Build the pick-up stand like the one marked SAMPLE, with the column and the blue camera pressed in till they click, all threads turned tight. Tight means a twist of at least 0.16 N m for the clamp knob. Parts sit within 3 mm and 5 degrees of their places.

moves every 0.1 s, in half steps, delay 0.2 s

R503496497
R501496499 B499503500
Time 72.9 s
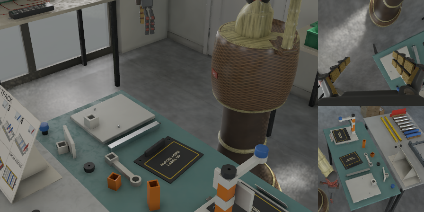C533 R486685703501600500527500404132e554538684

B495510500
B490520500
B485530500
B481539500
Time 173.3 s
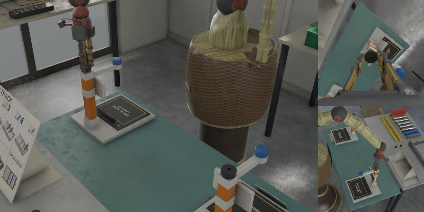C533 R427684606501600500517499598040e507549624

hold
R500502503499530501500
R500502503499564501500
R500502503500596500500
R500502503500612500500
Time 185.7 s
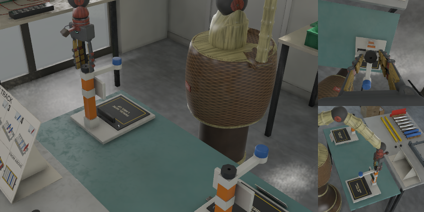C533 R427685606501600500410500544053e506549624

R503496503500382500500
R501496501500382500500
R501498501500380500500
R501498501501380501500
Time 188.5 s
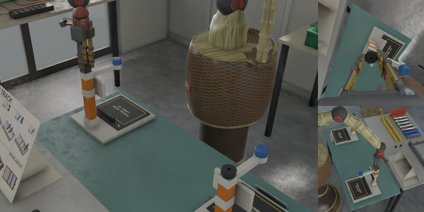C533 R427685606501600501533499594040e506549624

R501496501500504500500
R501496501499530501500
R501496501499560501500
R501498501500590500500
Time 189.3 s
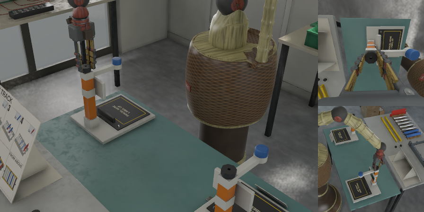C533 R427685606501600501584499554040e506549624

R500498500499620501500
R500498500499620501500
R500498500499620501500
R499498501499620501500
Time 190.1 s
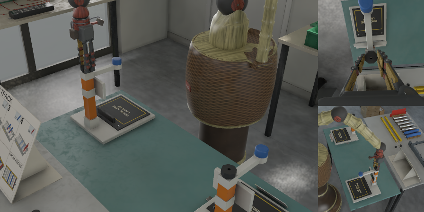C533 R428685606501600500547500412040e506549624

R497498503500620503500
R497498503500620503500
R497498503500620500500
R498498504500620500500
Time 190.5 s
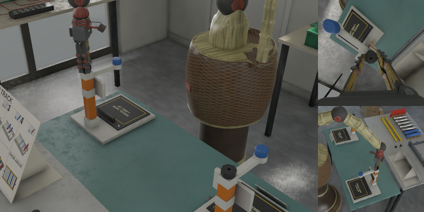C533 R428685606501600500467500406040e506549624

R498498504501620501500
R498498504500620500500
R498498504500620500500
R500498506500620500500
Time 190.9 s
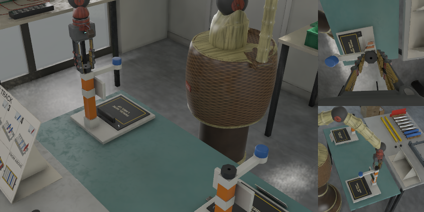C533 R427685605501600500408501461040e506549624

R500498506500620500500
R500498506500620500500
R501498504500616500500
R501498504500602500500
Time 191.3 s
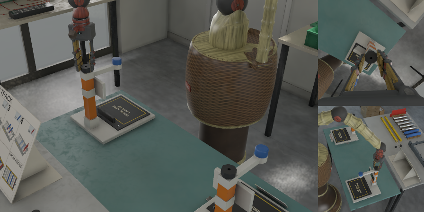C533 R427685606500600500409500541040e506549624

R501498504500584500500
R501498504500550500500
R503498503500520500500
hold
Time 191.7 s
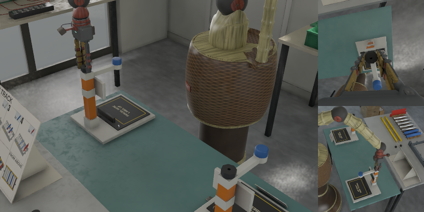C533 R427685606500600500454500589040e506549624

hold
R501498504500500500513
hold
hold
hold
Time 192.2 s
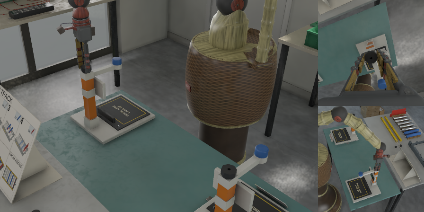C533 R427685606500600500457500590040e506549624

hold
hold
R503496500500496500500
R503496500500470500500
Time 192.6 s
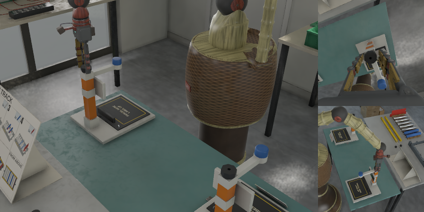C533 R427685606500600500457500590053e506549624

R501496501500440500500
R503496503500410500500
R503496503500392500500
R503496503500382500500
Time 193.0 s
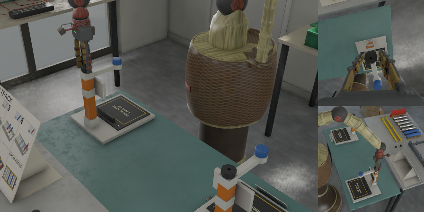C533 R427685606500600500434500575053e506549624

R501498501500380500500
R501498501500380500500
R501498501500382500500
R503496503500382500500
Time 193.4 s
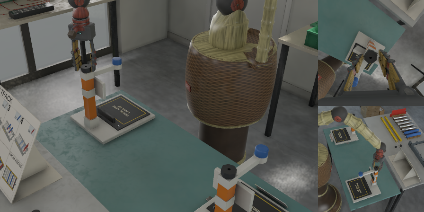C533 R427685606500600500400500505053e506549624

R503496503500380500500
R503496503500380500500
R501496501500380500500
R501498501500382500500
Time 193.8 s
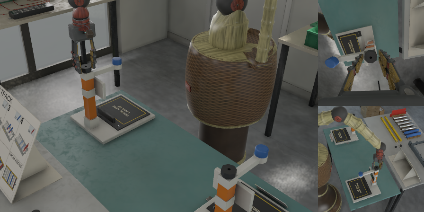C533 R427685606500600500429501430053e506549624

R501498501500380500500
R503498503500380500500
R503496503500380500500
R503496503500382500500
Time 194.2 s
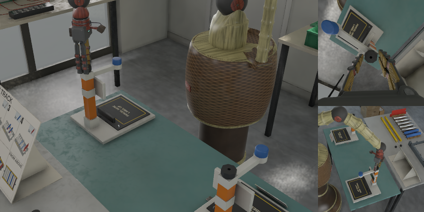C533 R427685606500600500504500400053e506549624

R501496501500382500500
R501496501500380500500
R501498501500380500500
R501498501500380500500
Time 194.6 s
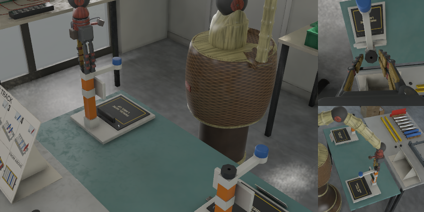C533 R427685606501600500576500435053e506549624

R501496501500382500500
R501496501499380501500
R503496503499380501500
R503498503501380501500
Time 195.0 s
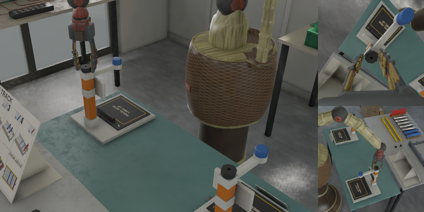C533 R427685606501600500599499511053e506549624

R503496503501384501500
R501496501500398500500
R501496501500418500477
R501498501500450500500
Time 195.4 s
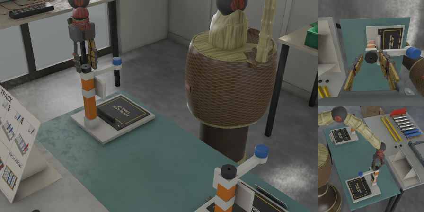C533 R427685606500600501560499580053e506549624

hold
hold
R503496503
hold
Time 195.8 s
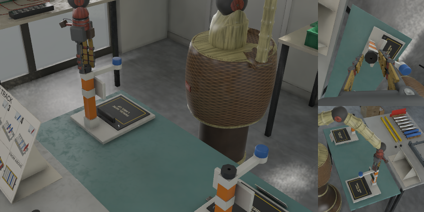C533 R427685606501600501533499594045e506549624

hold
hold
R501496501500504500500
R501496501500532500500
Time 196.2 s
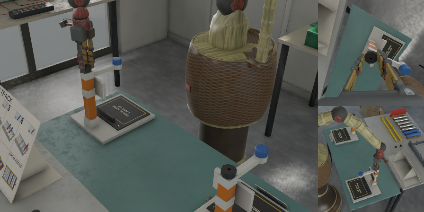C533 R427685606501600500534499594040e506549624

R501496501500566500500
R501496501499598501500
R501496501499616501500
R501496501500626500500
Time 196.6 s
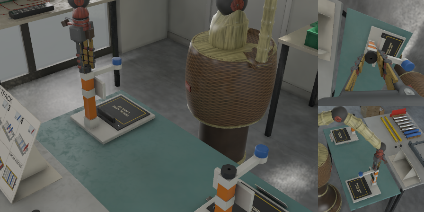C533 R427685606501600501560499580040e506549624

R501496501500630500500
R500496500499630501500
R500496500499630501500
R500496500499628501500
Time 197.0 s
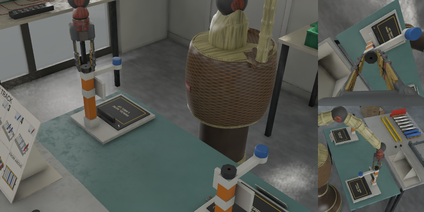C533 R427685606501600501600499506040e506549624

R499496501499628501500
R499496501499630501500
R499496501499630501500
R499496501499630501500
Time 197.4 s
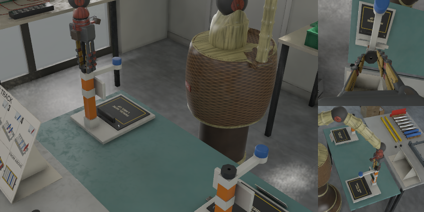C533 R427685606501600500568500427040e506549624

R499496501499630501500
R497496503500630500500
R497496503500630500500
R497496503499630501500
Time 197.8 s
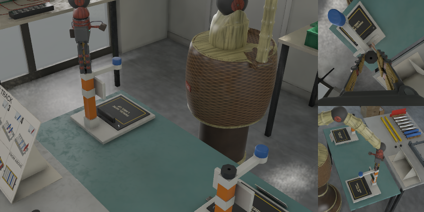C533 R428685606501600500485500401040e506549624

R498496504501628501500
R498496504500628500500
R498496504500630500500
R500496506500630500500
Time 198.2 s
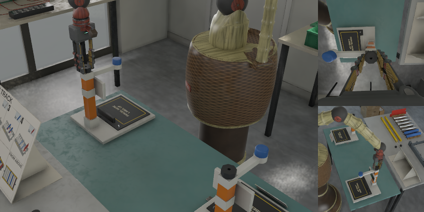C533 R427686605501600500414501449040e506549624

R500496506500630500500
R500496506500630500500
R501496504500626500500
R501496504500612500500
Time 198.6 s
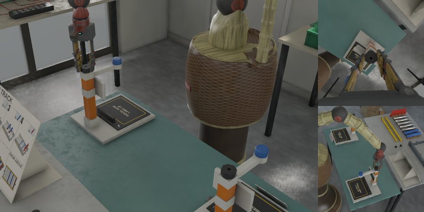C533 R427686606501600500407501536040e506549624

R501496504500590500500
R501496504500554500500
R501496504500522500500
hold
